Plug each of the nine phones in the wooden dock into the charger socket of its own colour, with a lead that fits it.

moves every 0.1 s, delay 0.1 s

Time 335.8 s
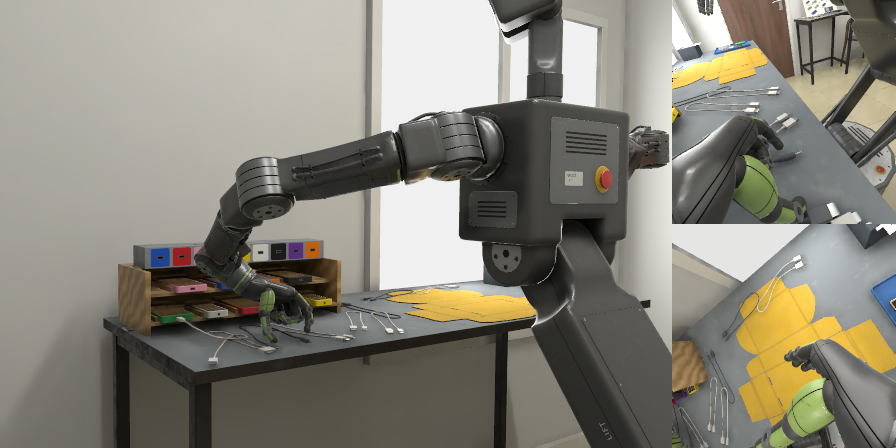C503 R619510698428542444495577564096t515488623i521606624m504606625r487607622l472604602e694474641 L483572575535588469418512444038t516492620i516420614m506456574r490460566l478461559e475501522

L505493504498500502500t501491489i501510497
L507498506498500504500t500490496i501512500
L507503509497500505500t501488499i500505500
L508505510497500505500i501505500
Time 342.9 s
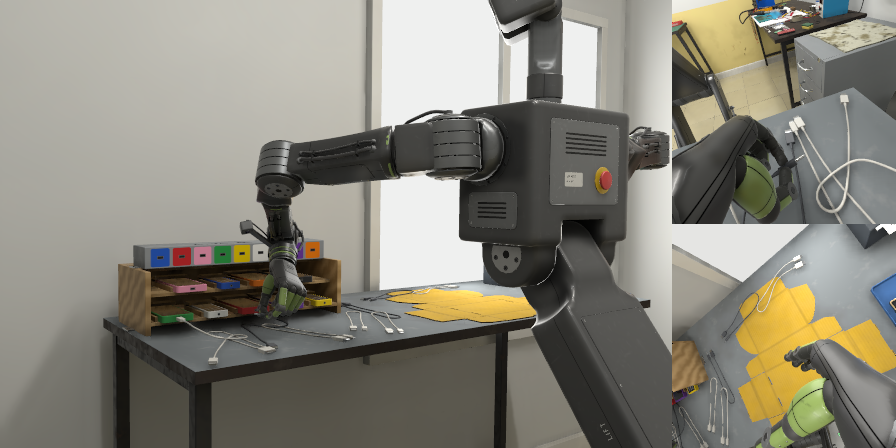C503 R620510698428542444495577564096t515488623i521606624m504606625r487607622l472604602e694475641 L468568581462591481453499588000t519464606i519447608m506455563r489457556l478458551e479490550

L491498499500530499500
L491499498500530499500
L490498498500530499500
L490498498500530500500
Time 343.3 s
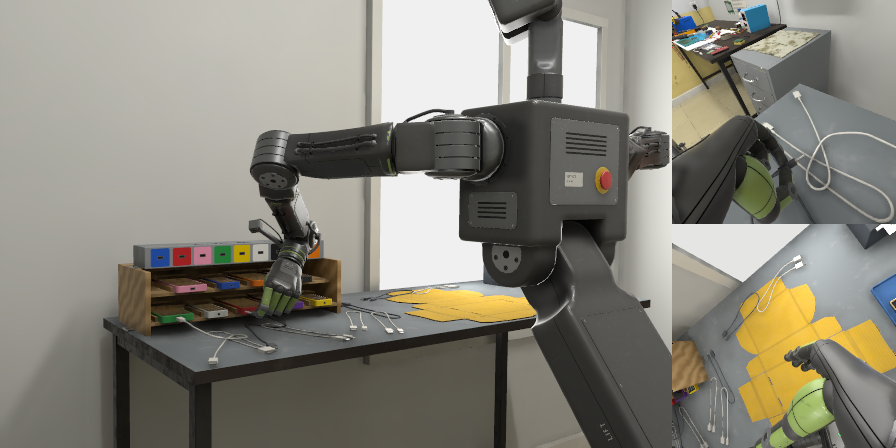C503 R620510698428542444494577564096t515488623i521606624m504606625r487607622l472604602e694475641 L465568581459591497492499600000t519464606i519447608m506455563r489457556l478458551e478487546

L490498499500530500500
L490498498500530499500
L490498498500530499500e493495473
L490499499500530499500e493504467
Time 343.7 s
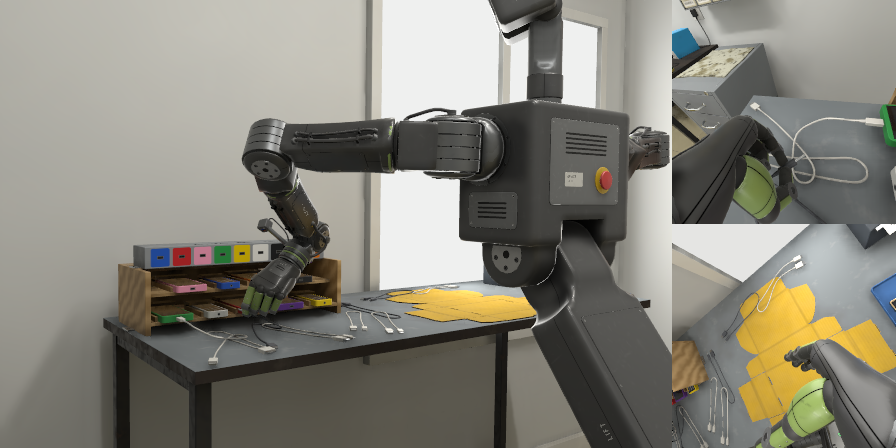C503 R620510698428542444494577564096t515488623i521606624m504606625r487607622l472604602e694475641 L460567582462591516538499592000t519464606i519447608m506455563r489457556l478458551e475483538

L489500501500530499500i502509494e494505465
Re499500501 L485502507500525500500t501489494i502511493e497503477
L482504515500518500500t501491496i502509495m500499499e500500496
L482507520500510500500i502509494
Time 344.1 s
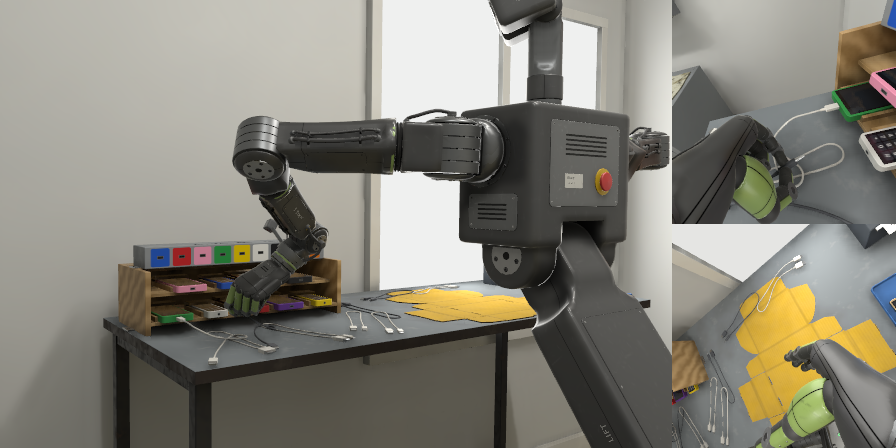C503 R620510698428542444494577564096t515488623i521606624m504606625r487607622l472604602e694475641 L456567584474592531574499568000t519464606i519447608m506455563r489457556l478458551e473484525

L484507520t502489494i502511493
L488506517t502487493i503512492
L490505513t501489494i502510493l500500499
L494502508t501491496i502508495
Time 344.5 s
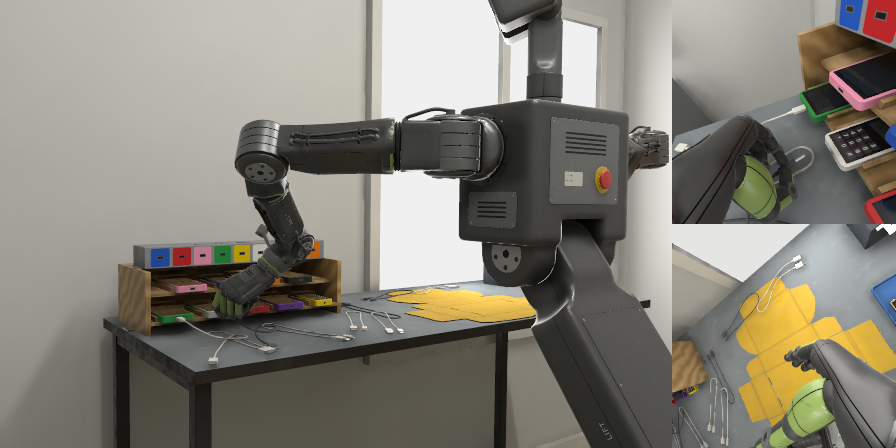C503 R619510698428542444495577564096t515488623i521606624m504606625r487607622l472604602e694474641 L449571593477592532579499561000t519464606i519447608m506454562r489457556l478458551e474485531

L498500502
Li500509494
Ll501500500
L500499499
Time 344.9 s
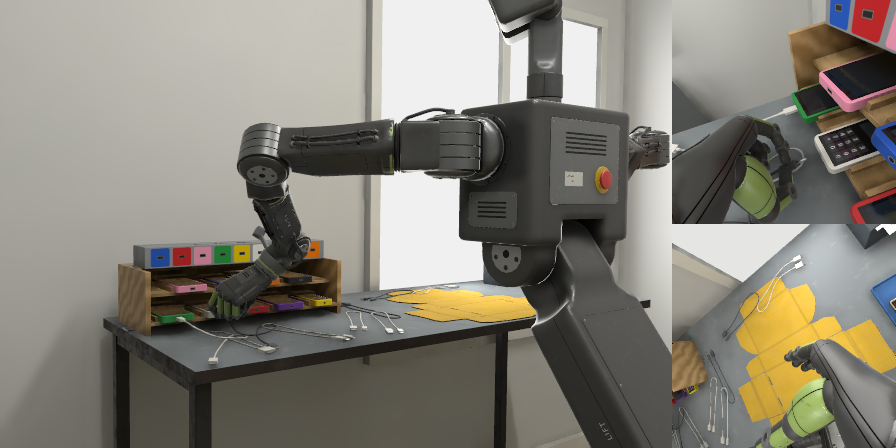C503 R620510698428542444494577564096t515488623i521606624m504606625r487607622l472604602e694474641 L447572595477592533579499561000t518464606i523448608m506454562r489457556l478458550e474486533

hold
hold
hold
hold
L500499499500499500500t503491495i498509493
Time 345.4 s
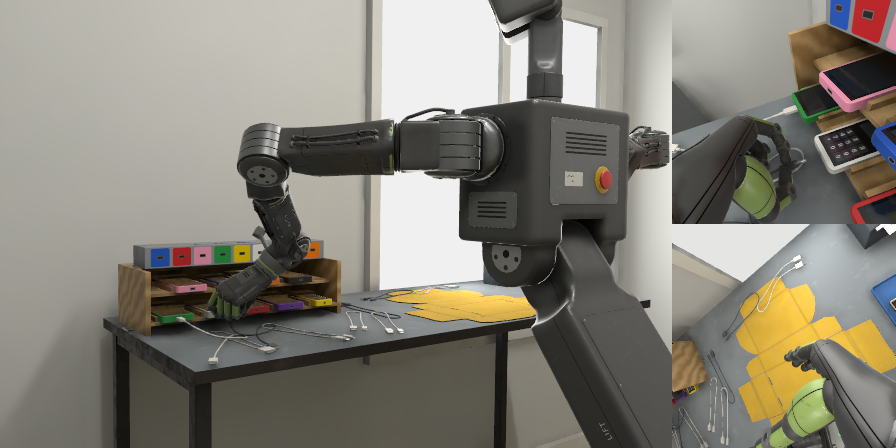C503 R620510698428542444495577564096t515488623i521606624m504606625r487607622l472604602e694474641 L447571595476592533579499561000t518464606i523448608m506454562r489457556l478458550e474486533

L502498498500495500500
L505497497500490500500
L508496497501486500500i502508495
L509496497501482500500
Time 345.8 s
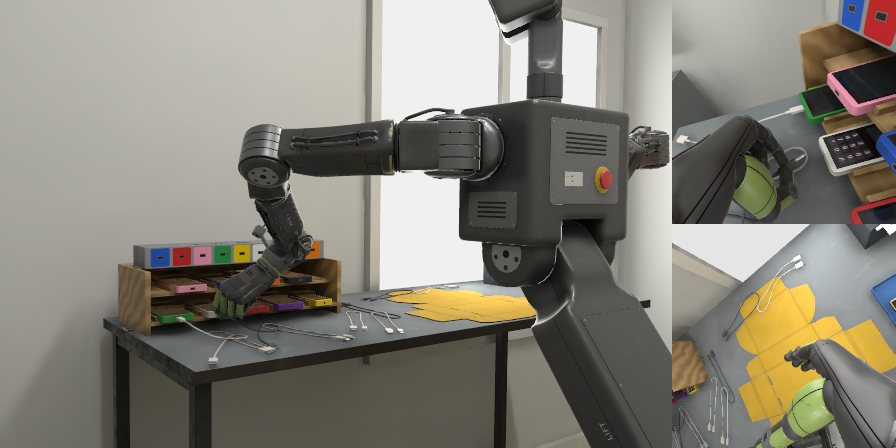C503 R620510698428542444495577564096t515488623i521606624m504606625r487607622l472604602e694474641 L449571595472591529570498571000t519464606i519447608m506454562r489457556l478458550e475486536

L511497496500478501500
L514498495500474501500i499509494
L515498495500472501500
L515499495500471500500
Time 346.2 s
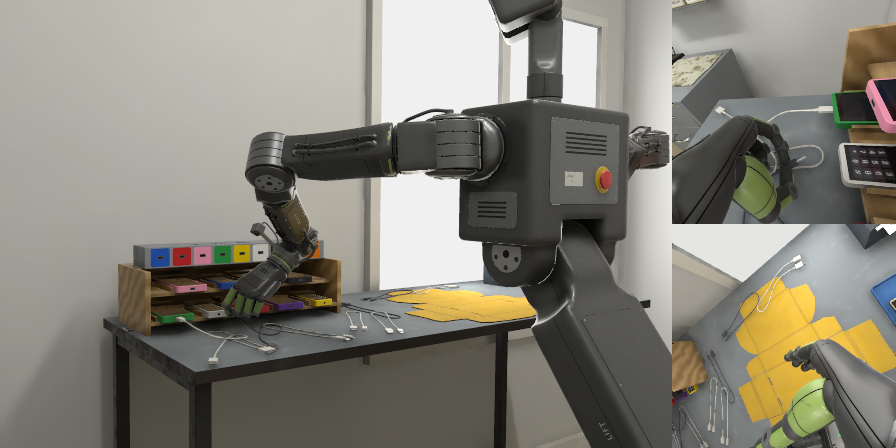C503 R620510698428542444495577564096t515488623i521606624m504606625r487607622l472604602e694474641 L453570593463591519543499590000t519464606i522447608m506454562r489457556l478458550e476489542

L515500495500471500500
L515500495500471501500t502490495i499510493
L514499495500471501500t502491496
L514499494500471500500i500509494e507503515
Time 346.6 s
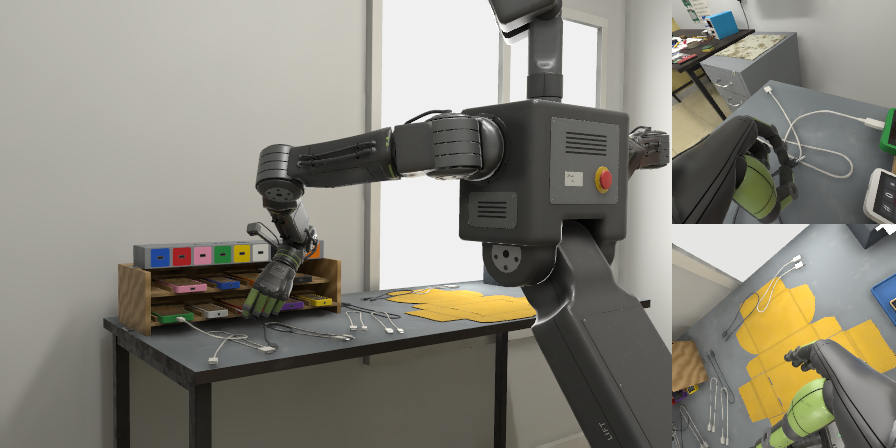C503 R620510698428542444495577564096t515488623i521606624m504606625r487607622l472604602e694474641 L460570590458591501500499600000t519464606i521447608m506454562r489457556l478458550e480493550

L513499494500471501500e507499515
L513499495500471501500t502490495e507499513
L513499494500471500500t501491496i502508495e505501509
L513500494500471500500e503505504
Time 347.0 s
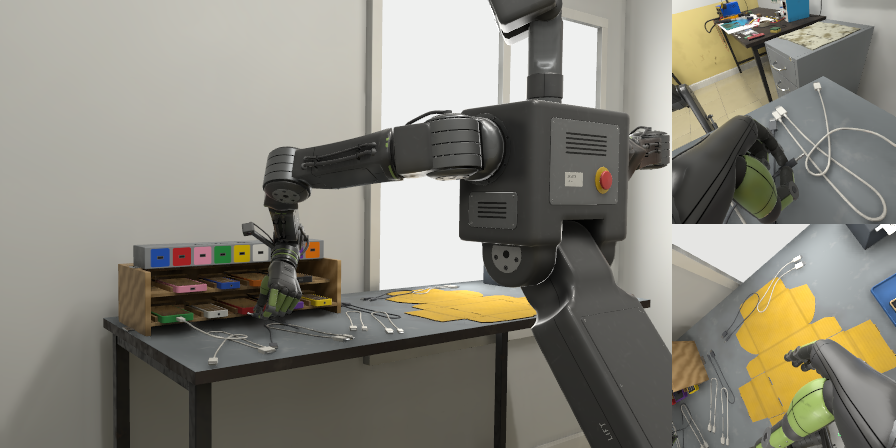C503 R620510698428542444494576564096t515488623i521606624m504606625r487607622l472604602e694475641 L466570588461590482456499590000t520464606i519447608m506454562r489457556l478458550e483494556

L513500494500471501500e502505502
L513499494500471501500i500509494e500506498
L513500494500471500500
L513501493500471500500
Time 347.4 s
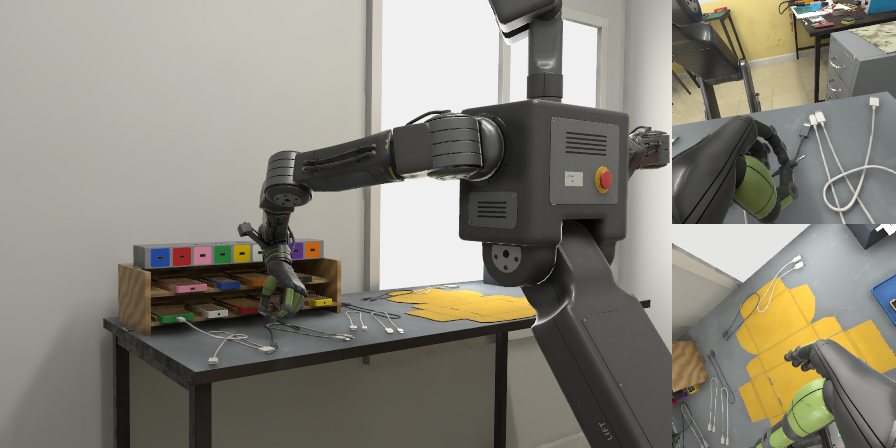C503 R620510698428542444494577564096t515488623i521606624m504606625r487607622l472604602e694475641 L473570585475590464418500557000t520464606i519447608m506454562r489457556l478458550e483497555

L512499494500471500500
L512500493500471500500
L512500492500471500500
L512500493500470500500
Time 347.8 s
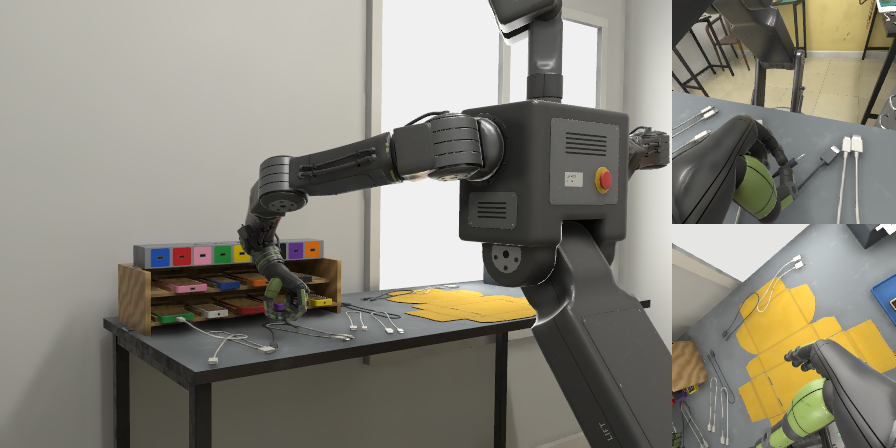C503 R620510698428542444494577564096t515488623i521606624m504606625r487607622l472604602e694475641 L479570583490590457402500521000t520464606i519447608m506454562r489457556l478458550e481498550

L512500493500470500500
L512500492500471500500t501490495
L512502492500471500500
L511505493500472500500t501488494i502511493
